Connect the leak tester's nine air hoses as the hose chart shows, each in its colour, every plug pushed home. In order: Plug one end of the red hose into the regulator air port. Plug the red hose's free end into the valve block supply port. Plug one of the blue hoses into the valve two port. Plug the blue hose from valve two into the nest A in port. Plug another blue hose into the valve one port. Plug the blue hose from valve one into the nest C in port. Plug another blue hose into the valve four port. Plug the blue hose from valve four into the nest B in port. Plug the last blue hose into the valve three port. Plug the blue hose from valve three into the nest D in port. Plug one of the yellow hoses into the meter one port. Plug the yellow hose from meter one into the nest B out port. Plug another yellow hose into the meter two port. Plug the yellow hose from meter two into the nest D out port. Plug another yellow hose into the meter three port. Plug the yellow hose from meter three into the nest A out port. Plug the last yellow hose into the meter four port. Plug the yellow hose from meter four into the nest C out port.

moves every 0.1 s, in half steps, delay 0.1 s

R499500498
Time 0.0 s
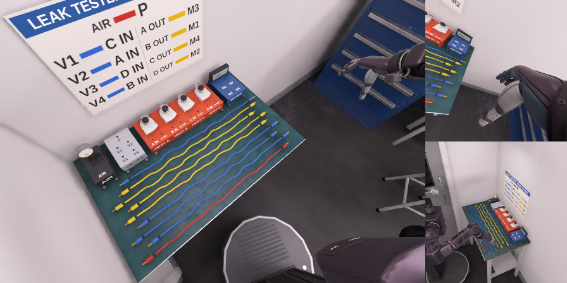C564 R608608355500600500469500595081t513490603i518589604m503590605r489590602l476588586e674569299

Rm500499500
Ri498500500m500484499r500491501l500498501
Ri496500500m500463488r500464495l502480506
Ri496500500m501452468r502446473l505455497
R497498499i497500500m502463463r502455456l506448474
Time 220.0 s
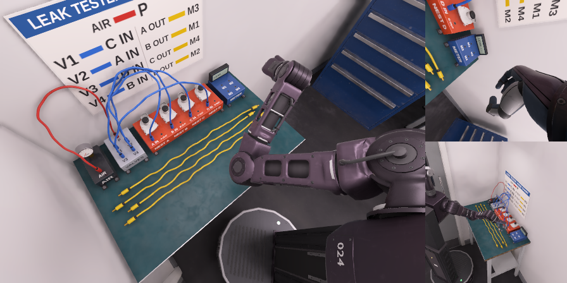C564 R559623378551575543435500576010t515523591i515555591m506536562r492534556l482532550e528626292

hold
hold
hold
hold
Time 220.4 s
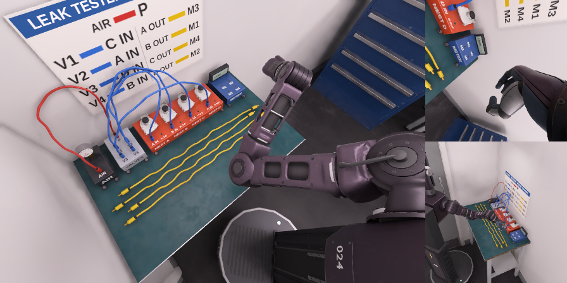C564 R558623377551574543435500576010t515523591i515556591m506536562r492534556l482532550e529626293

hold
hold
hold
hold
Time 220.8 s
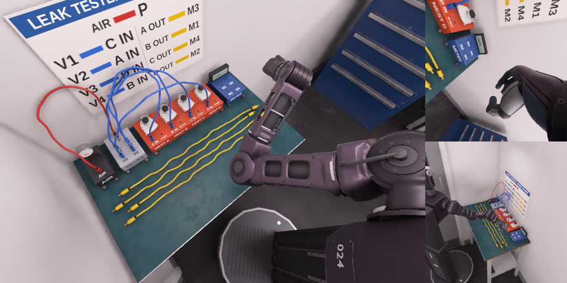C564 R558623377551574543435500576010t515523591i515555591m506536562r492534556l482532550e529626293

hold
R497526503500498500500t499498500i499502500e490496487
R493556508500494500500e493502475
R487582510500492500500e518522468
R486598513500490500500e557550465
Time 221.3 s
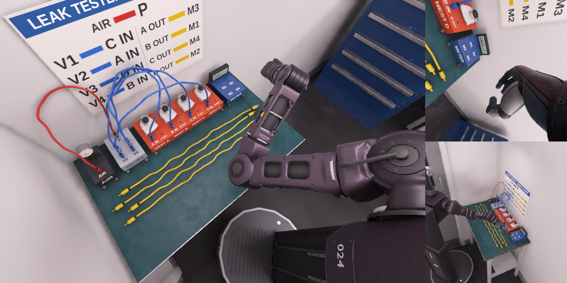C564 R558629378550574544434500575012t514522591i514557592m506536562r492534556l482532550e528626290

R487606515500490500500e589564468
R490608516501490502500e603560475
R487606515501490502500e604550483
R486602513501490502500e596536493
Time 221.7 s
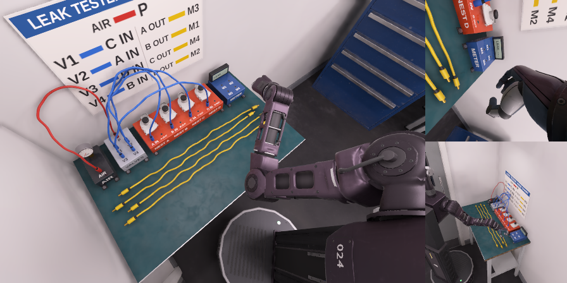C564 R555651382547574547429500570013t514522591i514558592m506536562r492534556l482532550e543637284

R488586512500490500500e568522500
R493564508500492500500
R495534504
hold
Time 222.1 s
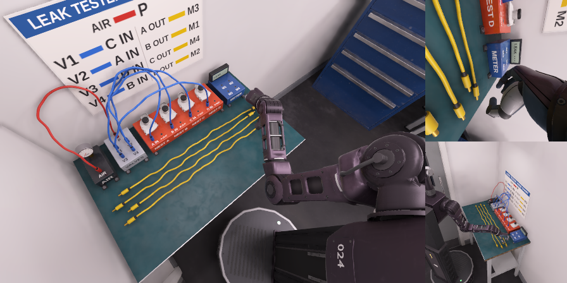C564 R552670385544575550425501566013t514522591i514558592m506536562r492534556l482533550e558642283

R497500499
hold
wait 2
R503518501503500501500
R507538506
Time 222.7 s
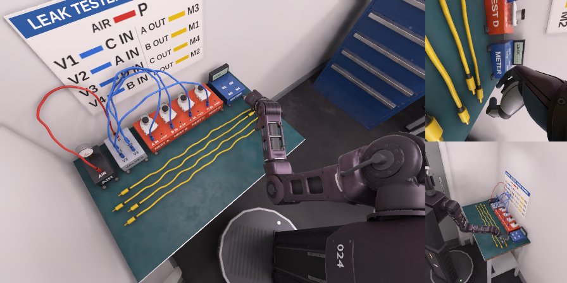C564 R552671385544575550424500566013t514522591i514558592m506536562r492534556l482532550e558642283

R506548504
R503542501500502500500
R500526500
R499508498
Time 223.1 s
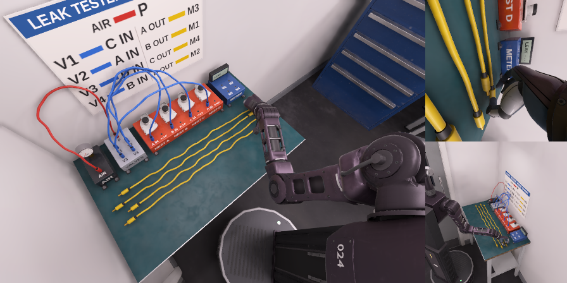C564 R553680386544574550425499566013t514522591i514558592m506536562r492534556l482532550e560642284

Rt501500500
hold
R499500498t501505500i500495500
R499502498i501495500
R499504498
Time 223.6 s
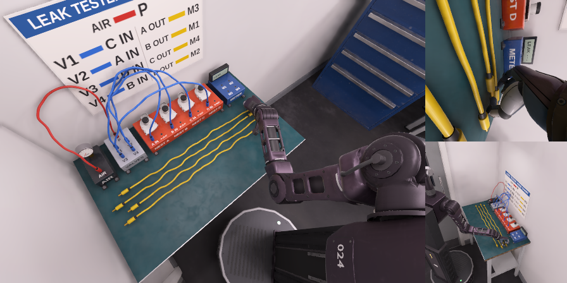C564 R553680386544574551425499566010t514523590i514556592m506536562r492534556l482532550e560642284

R499506498i501495500
hold
Rt501501500i501495500
R501506497t501502500i501495500
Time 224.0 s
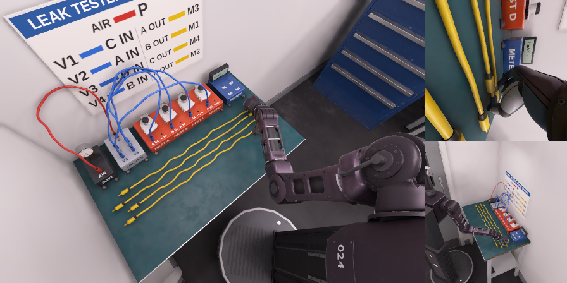C564 R553680386544574551425499566006t514526590i515553592m506536562r492534556l482533550e560642284

Ri501495500
Rt500499500i500499500
Rt501507496i501492495m500500499r500500499l500500499
Rt502516491i503484490m500500498r500500497l500500498
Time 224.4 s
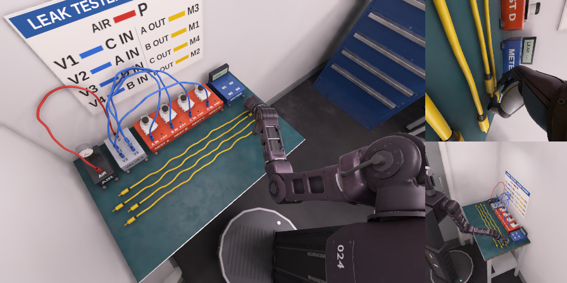C564 R553680386544574551425499566004t514527591i515551592m506536562r492534556l482532550e560642284

Rt504521487i505480486m500500497
Ri504482488l501500498
Rt504522487i504481488m500500497r500500498l501501498
Rr500500498
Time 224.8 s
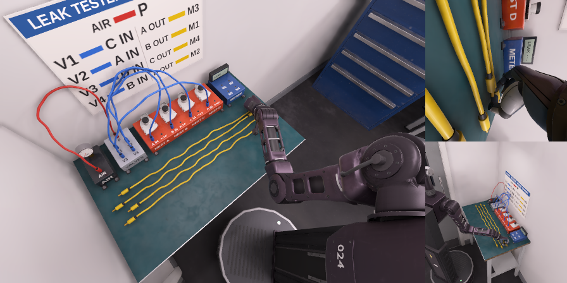C564 R553681386544574551425499566002t514528590i515549590m506536559r492534553l483533548e560642284

Rm500500497r500500498l500500498
hold
Rt504521486i504481487m500500497r500500498l500500498
hold
Rr500500498l501498502
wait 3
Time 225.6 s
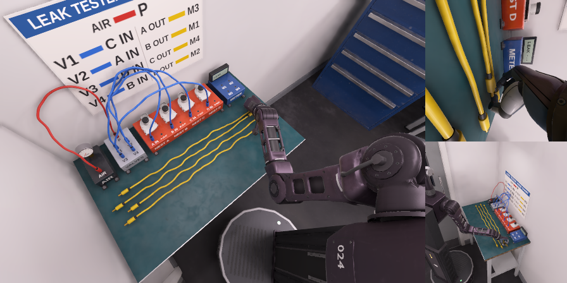C564 R553681386544574551425499566002t514528590i516549591m506536554r492534549l483531547e560642284

Rl501500500
hold
hold
hold
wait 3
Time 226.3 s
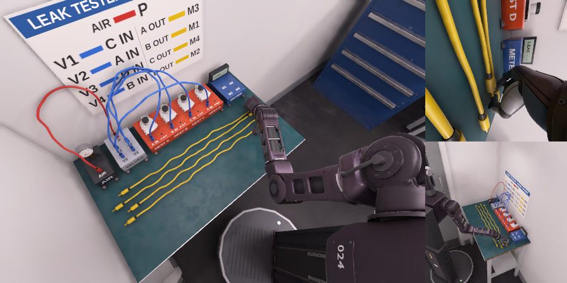C564 R553681386544574551425499566001t514529590i516549591m506536554r492534549l483531547e560642284

hold
hold
hold
hold
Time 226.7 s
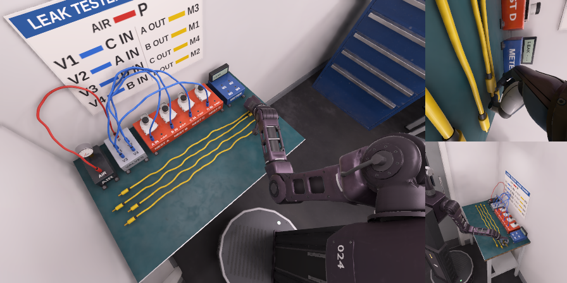C564 R553681386544574551425499566001t514529590i516549591m506536554r492534549l483531547e560642284

hold
hold
hold
R501478497
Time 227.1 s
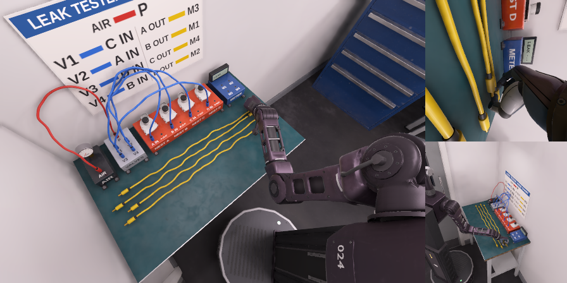C564 R553681386544574551425499566001t514529590i516549591m506536554r492534549l483531547e560642284

R499450498498504501500
R495436502498516505500
R492440502495528509500e428476511
R489448501494532511500
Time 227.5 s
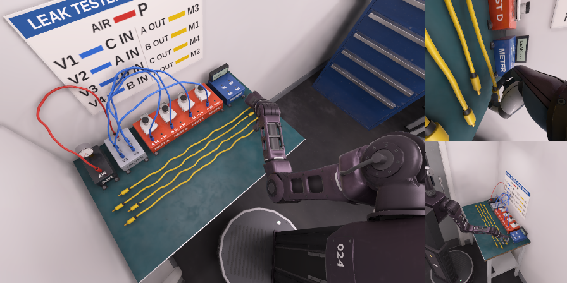C564 R553671387545576546430498572001t514529589i516549591m506536554r492534549l483531547e552640285

R489458501492534512500
R490466502492536512500
R491470504492536512500
R488472503493534514500
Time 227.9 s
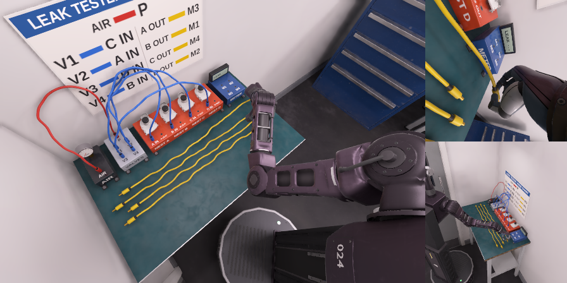C564 R551664387547582532447497585001t514529589i516549591m506536554r492534549l483531547e541635288

R488474503495532518500
R487476506498532519500
R488480508498530521500
R486482508499528522500
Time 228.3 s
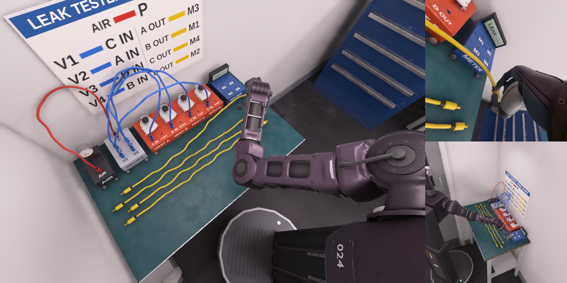C564 R548658388542589517473495596001t514529590i516549592m506536554r492534549l483531547e528625293

R486484508500528524500
R484486507501528526500
R484488507501526526500
R484488509504524527500
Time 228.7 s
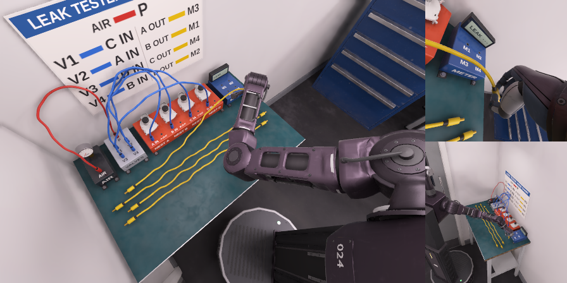C564 R544656389527596509494492599001t514529590i516549592m506536554r492534549l483531547e523618297

R486490508504524529500e479470516
R484492509504524529500
R482492508506524528500
R483494510506524528500
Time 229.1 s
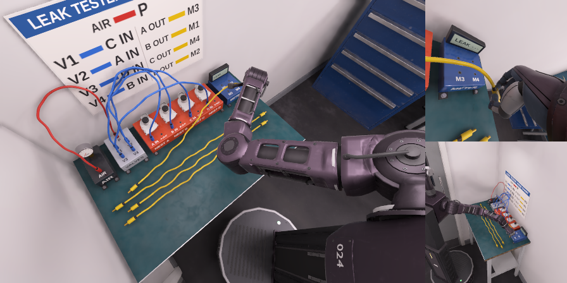C564 R540654392509599509514490598001t514529590i516549592m506536554r492534549l483531547e519613300

R484494509507522530500
R484494509507520530500
R484496507507520530500
R482498508508520532500
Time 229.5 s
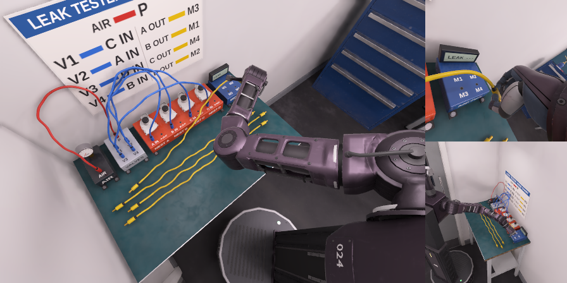C564 R536653394489598514532490594000t513530589i516549592m506536554r492534549l483531547e517609301

R482500508508520532500
R483500510510520531500
R483502510510518531500
R483502510511516533500
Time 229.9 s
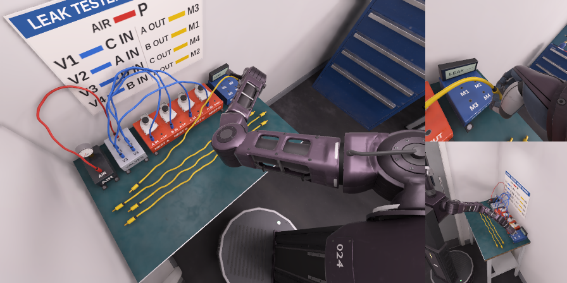C564 R532654397472593522545493589000t512530589i516549592m506536554r492534549l483531547e516608302

R484504507511514533500
R482508508513512534500
R483512510515510533500
R483516510517508532500
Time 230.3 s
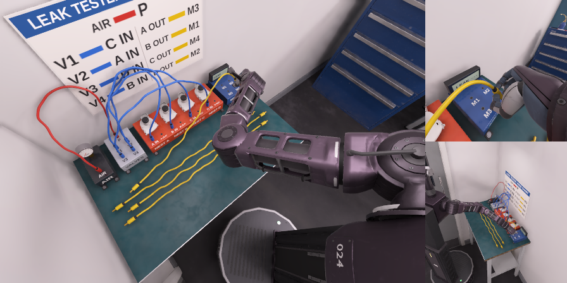C564 R527655400452580535556498583000t511531588i516549592m506536554r492534549l483531547e517610301

R484518509521504532500
R484520509523502531500
R486520508520500530500
R487516506518500525500
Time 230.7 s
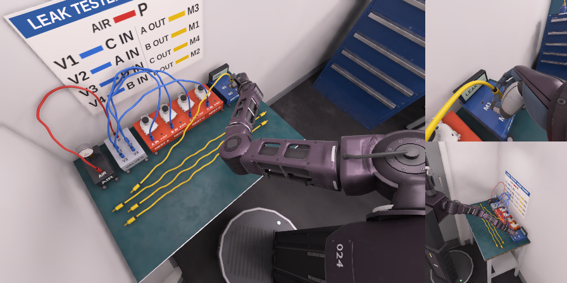C564 R523658403438564545559499581000t511531588i516549592m506536554r492534549l483531547e523618299

R493512503513500518500
R496506500507500510500
R500502500
hold
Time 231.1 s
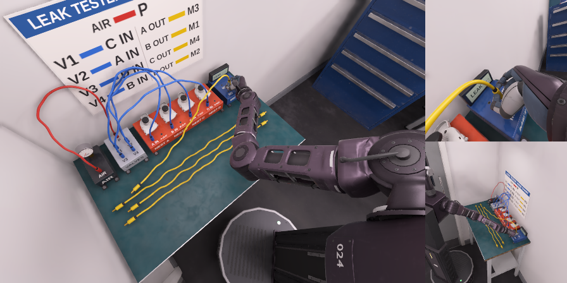C564 R521660404430550551559500581000t511531588i516549592m506536554r492534549l483531547e530625298

hold
hold
hold
hold
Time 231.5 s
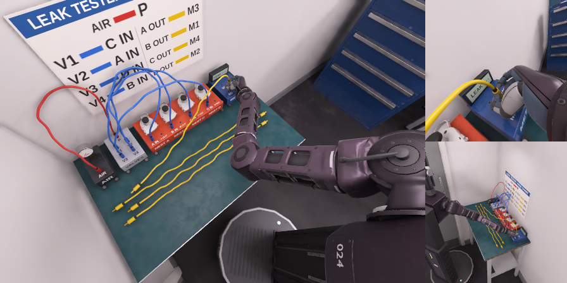C564 R521661404430550551559500581000t511531588i516549592m506536554r492534549l483531547e530625298

R501496497
hold
R501498497
hold
hold
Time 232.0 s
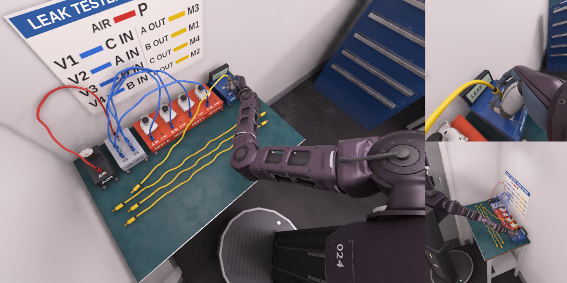C564 R521660404430550551559500581000t511531588i516549592m506536554r492534549l483531547e530625298

hold
hold
hold
hold
